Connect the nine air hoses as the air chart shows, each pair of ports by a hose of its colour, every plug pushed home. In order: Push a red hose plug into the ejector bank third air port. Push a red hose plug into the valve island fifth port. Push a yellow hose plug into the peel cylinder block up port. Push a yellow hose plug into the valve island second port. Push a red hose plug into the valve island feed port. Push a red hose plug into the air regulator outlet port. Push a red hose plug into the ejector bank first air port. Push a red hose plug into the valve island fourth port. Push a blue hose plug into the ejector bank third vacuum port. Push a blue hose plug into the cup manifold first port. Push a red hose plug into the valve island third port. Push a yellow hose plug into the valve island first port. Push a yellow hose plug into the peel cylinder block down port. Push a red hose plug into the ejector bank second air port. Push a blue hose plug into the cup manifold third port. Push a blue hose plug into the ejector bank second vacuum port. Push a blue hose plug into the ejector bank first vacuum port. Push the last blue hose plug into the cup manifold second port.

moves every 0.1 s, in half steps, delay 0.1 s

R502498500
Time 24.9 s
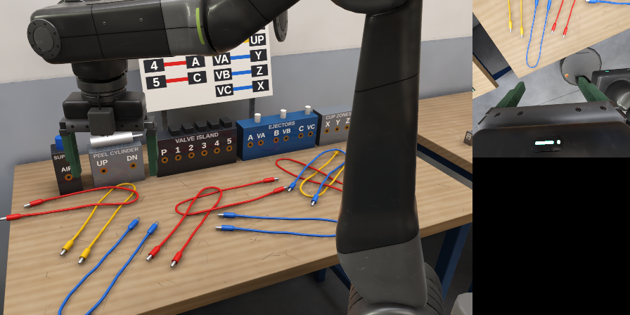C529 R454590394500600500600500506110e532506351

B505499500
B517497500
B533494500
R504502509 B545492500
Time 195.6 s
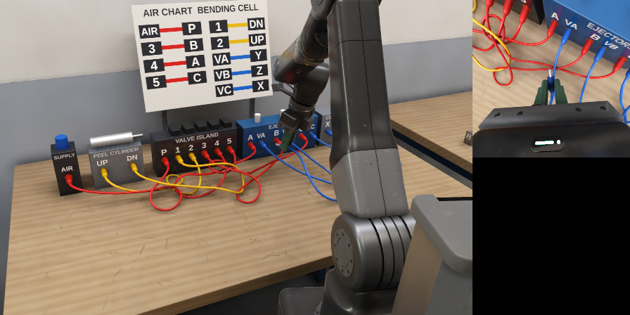C529 R544640520480597516563500578012e550524439

R610500568502524500500
R611500565502524500500
R611498565500526500500
R610498568500526500500
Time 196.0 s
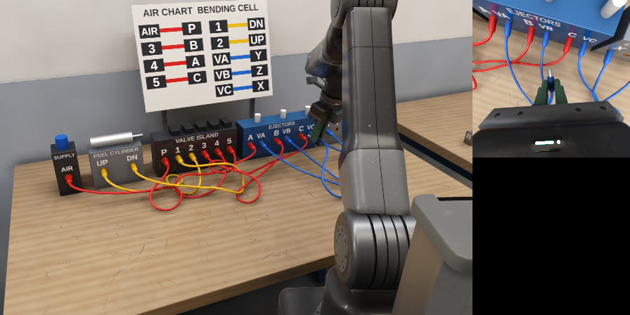C529 R568640535483597520577501564012e560532448

R608498568502526498500
R603502567502526498500
R582520573502526500500
R554540576502526500500
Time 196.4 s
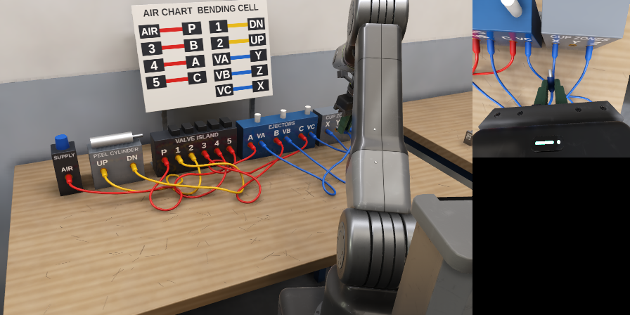C529 R592644553488597523589501546012e570544459

R520546564502518498500
R494536544502510498500
R485518521
R493504505
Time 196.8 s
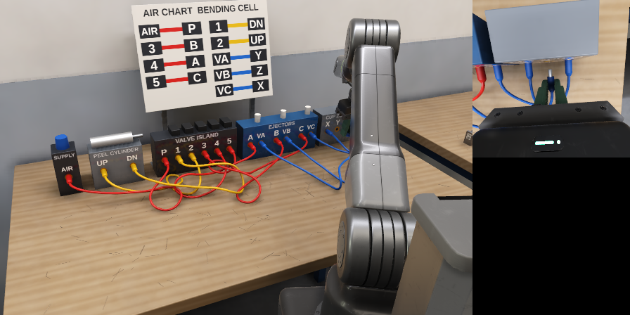C529 R592650561490597524592499539012e571555466

hold
hold
R498500498
hold
hold
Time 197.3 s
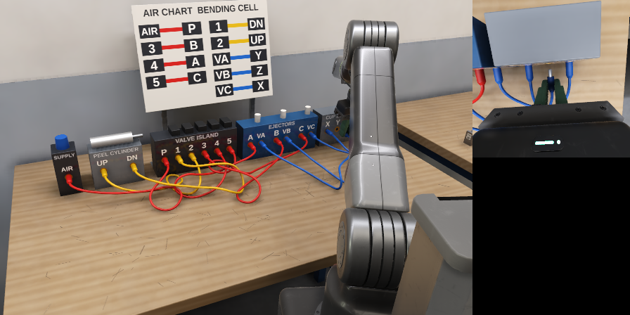C529 R592650561490597524592499539012e570555467

R495498497
hold
hold
hold
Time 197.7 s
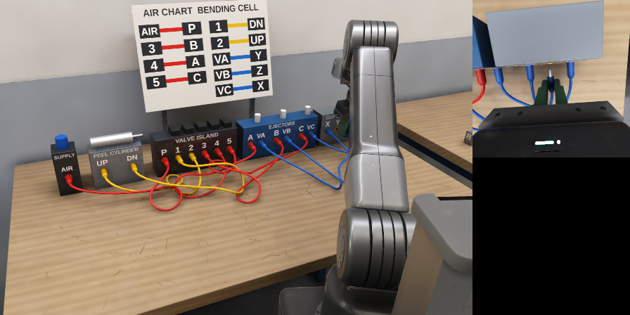C529 R591650561490597524592499539012e570555467

R497498505498500502500
R494496511498502502500
R493498516
R491498516
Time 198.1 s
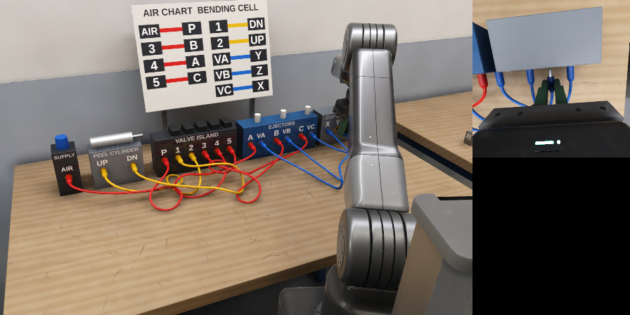C529 R590650564489597523592501539012e570557468

R491498518
R489498520
R491498518
R491500516
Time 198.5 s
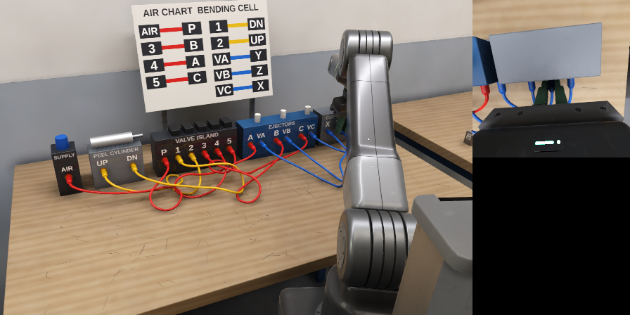C529 R589650567490597522592501539012e569561470

R494500511
hold
R498500502
R501500496
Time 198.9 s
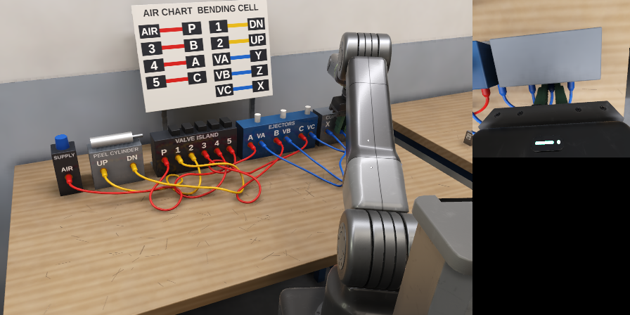C529 R589650567490597523592501539012e569562470

hold
hold
R499498496500500500516
hold
hold
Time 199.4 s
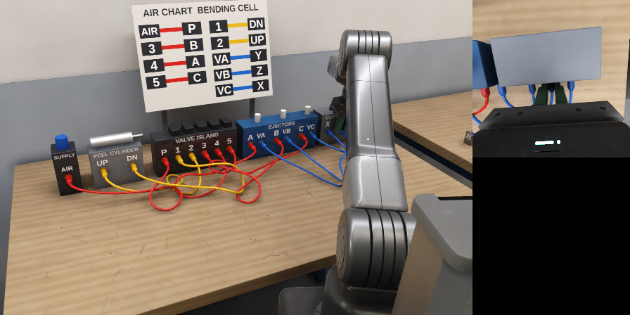C529 R589650567489597524592501539012e569560470

hold
hold
hold
R500494498
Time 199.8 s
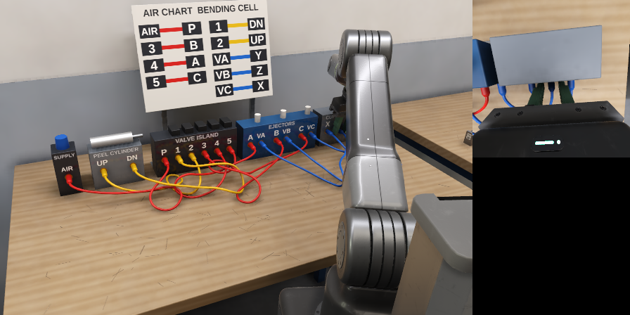C529 R589650567489597523592501539028e569560470

R501474492
R505448483500500500510
R514422463
R522410443500500500521
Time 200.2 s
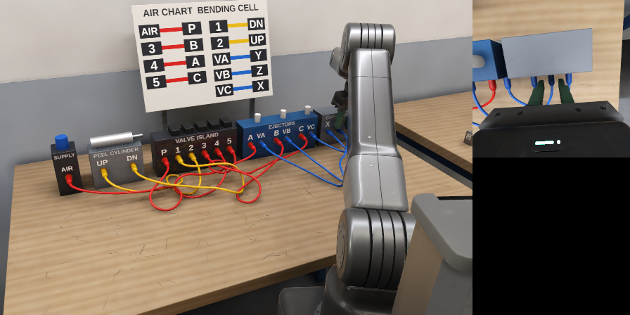C529 R591640563489597523592501539028e570553465

R531414423
R538428408500500500512
R543436399
R542440397498500500511
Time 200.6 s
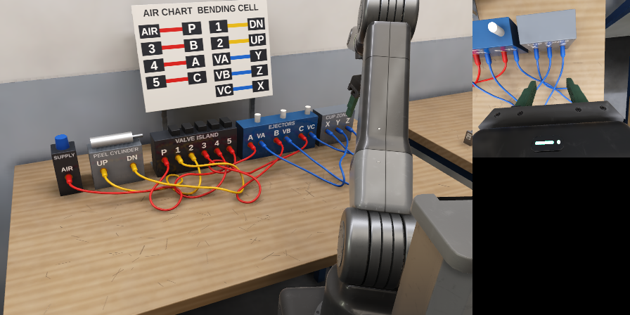C529 R599624544490596524592500539061e573534449

R540442397
R539446403498500498505
R531456423
R521470445
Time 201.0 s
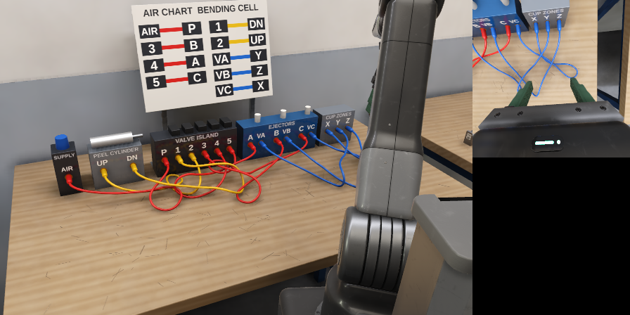C529 R607612524490597524592500538077e574521433

R509486472
R502494489
hold
hold
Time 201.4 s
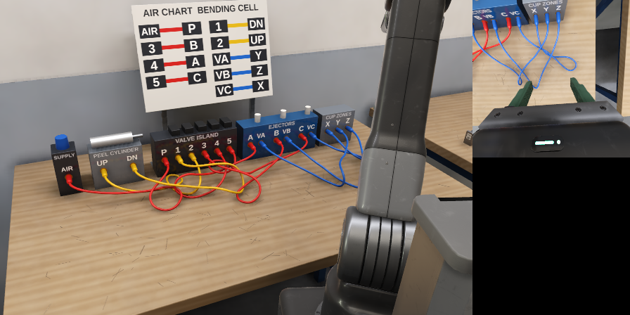C529 R609611521490597523592500538077e575520430

hold
hold
R500496498
hold
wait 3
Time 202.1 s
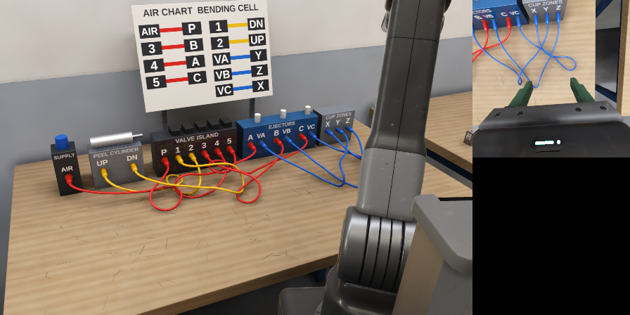C529 R609610521490597523592500538077e575520430

hold
hold
hold
hold
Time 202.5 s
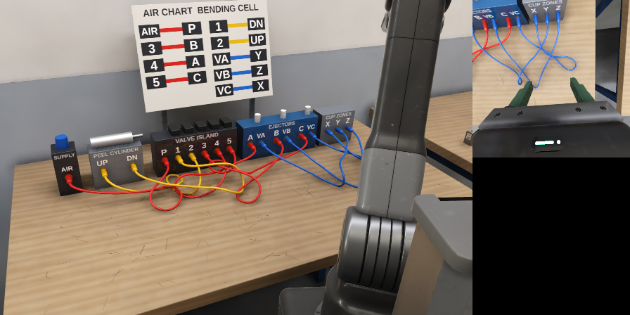C529 R609610521490597523592500538077e575520430

hold
hold
hold
hold
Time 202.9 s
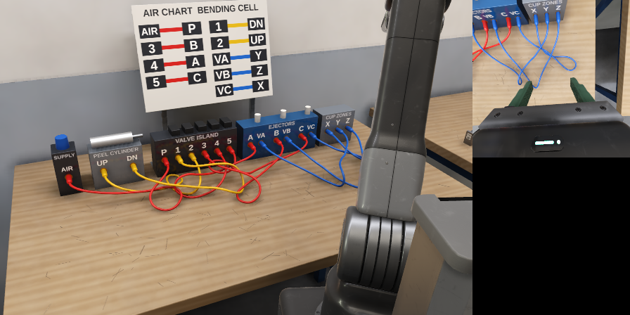C529 R609610521490597523592500538077e575520430

done
